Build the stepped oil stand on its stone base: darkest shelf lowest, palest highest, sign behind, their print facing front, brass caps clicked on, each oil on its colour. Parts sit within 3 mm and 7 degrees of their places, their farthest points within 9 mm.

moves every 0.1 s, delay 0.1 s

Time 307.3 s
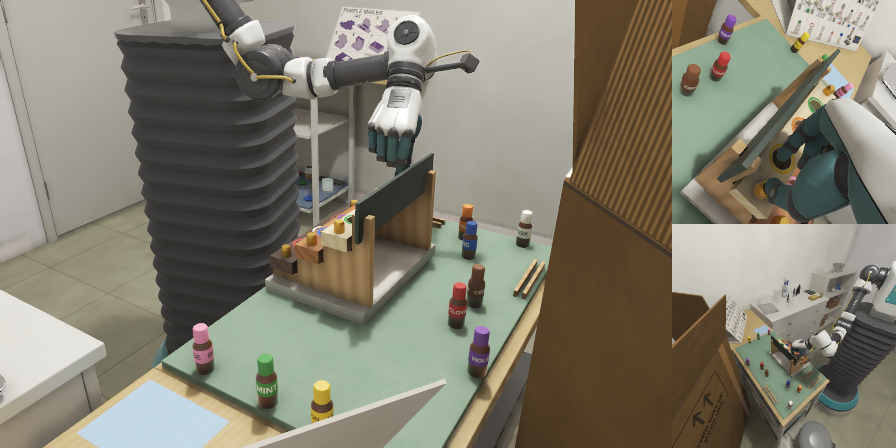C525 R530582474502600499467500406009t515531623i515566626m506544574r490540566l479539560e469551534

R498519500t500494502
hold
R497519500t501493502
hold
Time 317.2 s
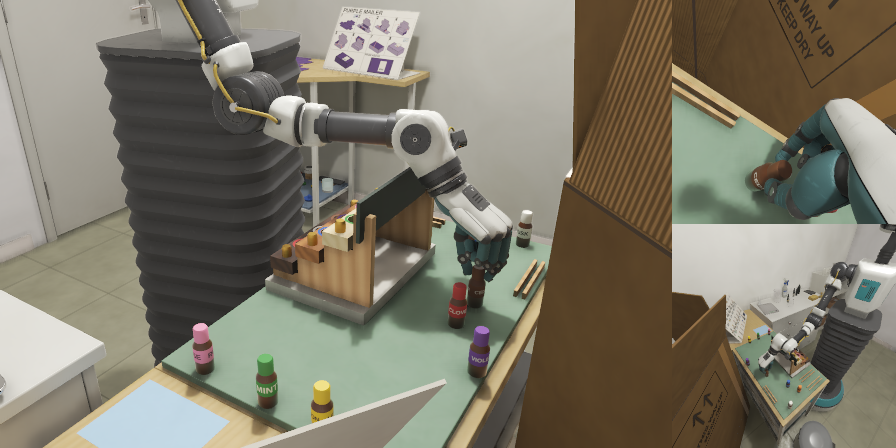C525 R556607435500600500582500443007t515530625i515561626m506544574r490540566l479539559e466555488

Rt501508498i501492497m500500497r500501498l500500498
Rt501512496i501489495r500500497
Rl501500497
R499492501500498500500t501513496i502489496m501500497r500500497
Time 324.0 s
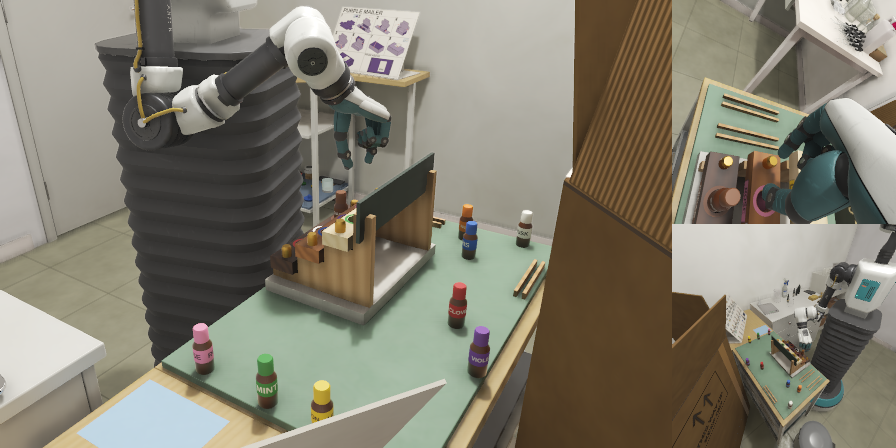C525 R514577484501600500581499558016t515525624i515569625m506543574r490540566l478540558e430564493

R556478504500502500500
R557484503500502500500
R558490503499503500500
R559495502499504500500
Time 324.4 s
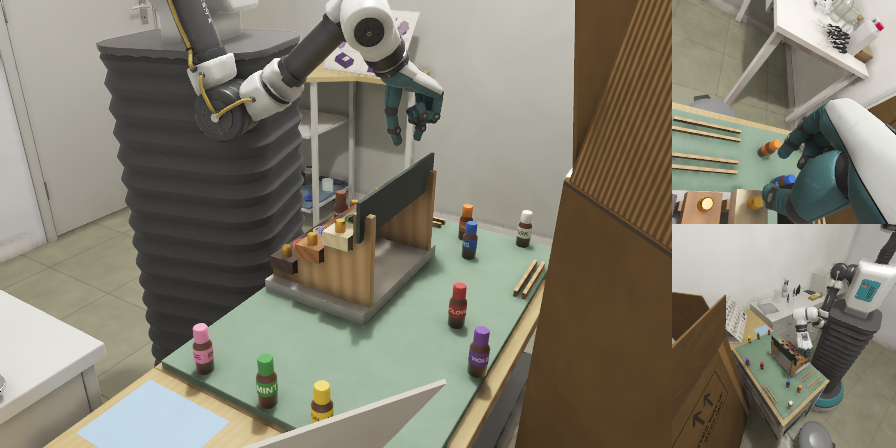C525 R536568485500600501583499556016t515525624i515569625m506543574r490540566l478540559e458560501

R559502502499506500500
R558508501500507499500
R556516501500508499500
R554522500499509499500
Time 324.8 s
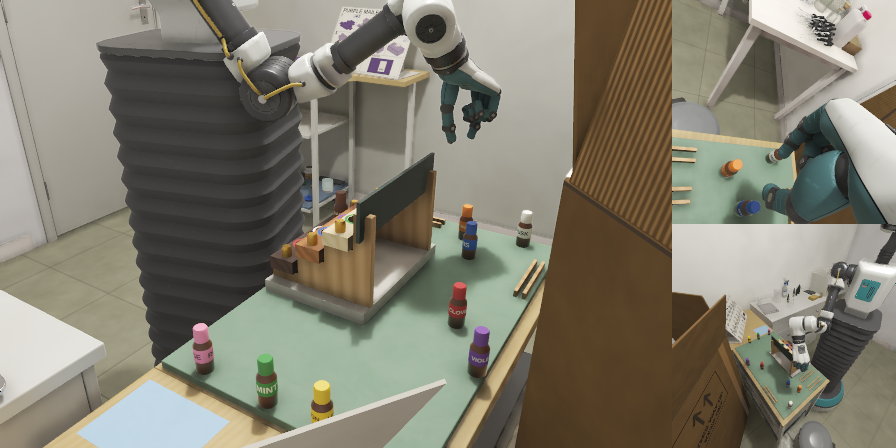C525 R556568485499600500586500551016t515525624i515569625m506543574r490540566l478540559e476552504

R551528500499511499500
R547534500499513499500
R540541500500514499500
R531545500499514499500
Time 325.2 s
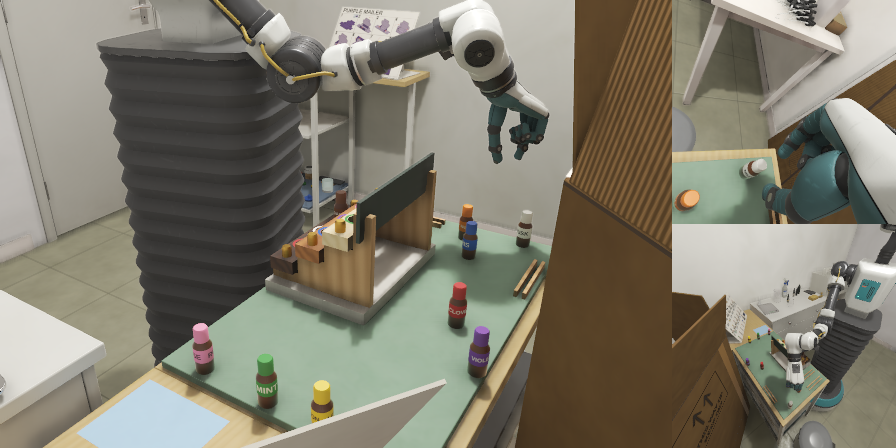C525 R577577485499600500592501540016t515525624i515569625m506543574r490540566l478540559e487543504

R521544500499514498500
R512537500499512498500
R504525500500508498500
R500512500500504499500
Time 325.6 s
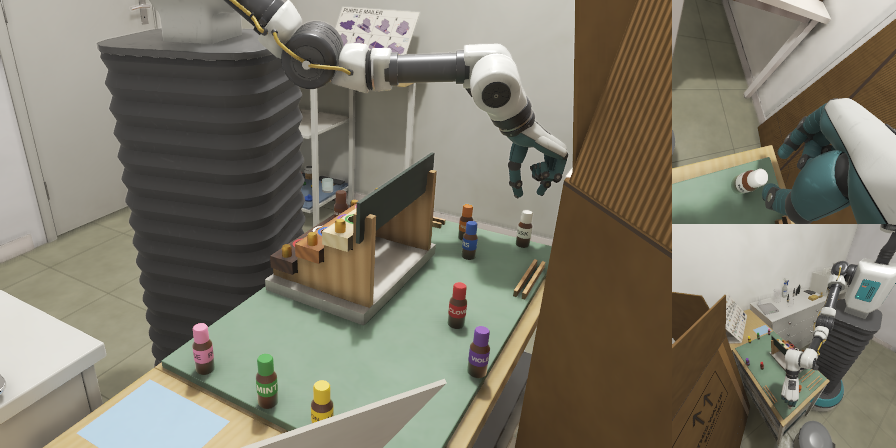C525 R590596485499600500598501522016t515525624i515569625m506543574r490540566l478540559e493538504

hold
hold
hold
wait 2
R498498501
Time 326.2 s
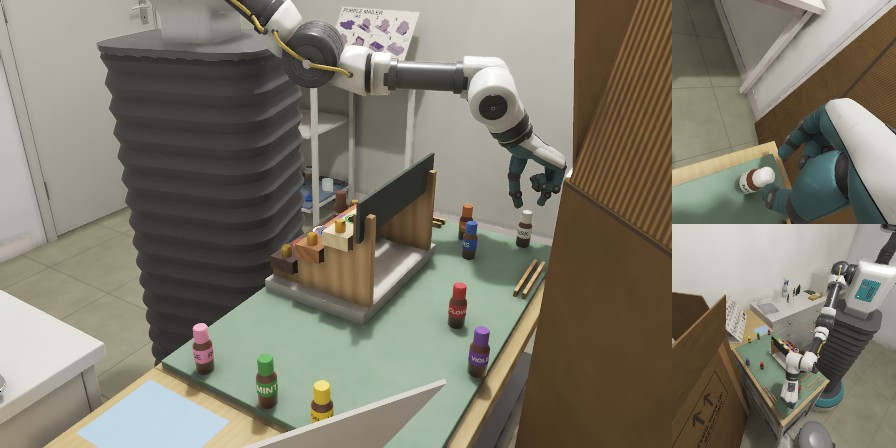C525 R590599484500600500598500518016t515525624i515569625m506543574r490540566l478540559e493538504

hold
hold
hold
R499505501
R499512501
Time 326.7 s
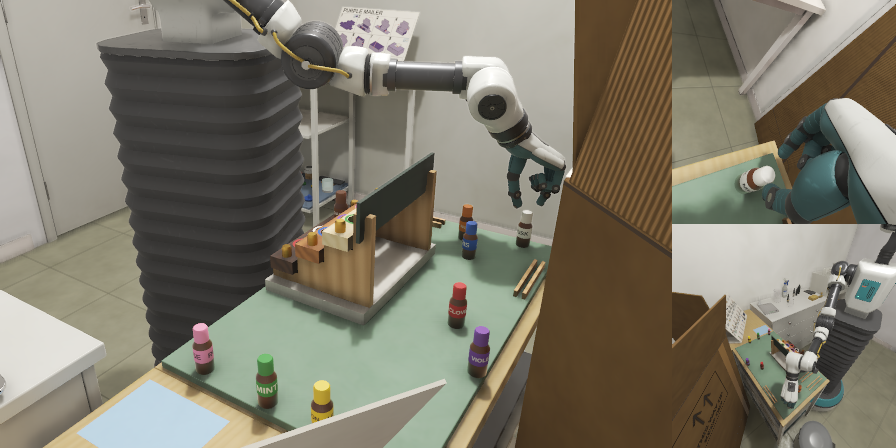C525 R589599484500600500598500518016t515525624i515569625m506543574r490540566l478540559e492538504

R499516501
R499514501t500504500i500496500
R499510501
R499505501t500504500i500496500
